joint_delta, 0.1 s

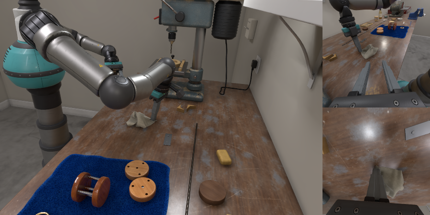R joints 38 60 -44 104 78 -91 -83, 355 -256 15, -9 18 -98, -89 -45 -1, 0. L joints 58 48 -83 116 -67 38 -59, 289 -61 95, -17 -86 -47, -98 19 1, 35. Torso joints 310. Camera -61 -915 466, 50 73 -46, 84 -55 4

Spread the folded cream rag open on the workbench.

R499497498495498501496504 L500499500499500501500500
